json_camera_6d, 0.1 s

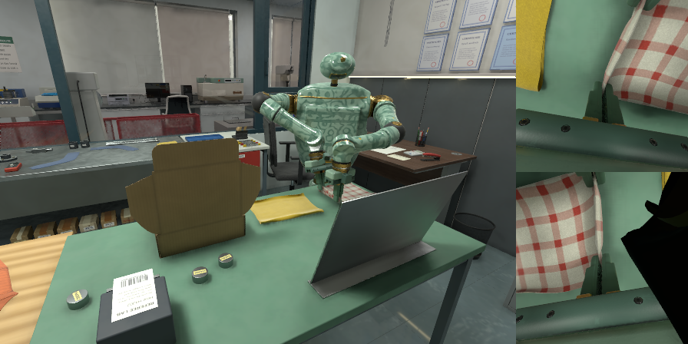R 276 65 1126, 16 98 7, -89 17 -43, 3. L 315 104 1028, 0 94 34, 89 -15 43, 4. Base. Camera 475, 1 -94 -34
{"right": {"position": [0.276, 0.065, 1.126], "rotation": [0.434, 0.000, -0.901, -0.887, 0.173, -0.427], "gripper": 0.003}, "left": {"position": [0.315, 0.104, 1.028], "rotation": [-0.453, -0.305, 0.838, 0.892, -0.153, 0.426], "gripper": 0.004}, "base": [0.000, 0.000, 0.000]}

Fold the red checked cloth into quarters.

{"right": {"position": [0.301, 0.029, 1.127], "rotation": [0.457, 0.001, -0.889, -0.885, 0.094, -0.455], "gripper": 0.000}, "left": {"position": [0.342, 0.068, 1.029], "rotation": [-0.452, -0.317, 0.834, 0.888, -0.073, 0.454], "gripper": 0.000}, "base": [0.000, 0.000, 0.000]}
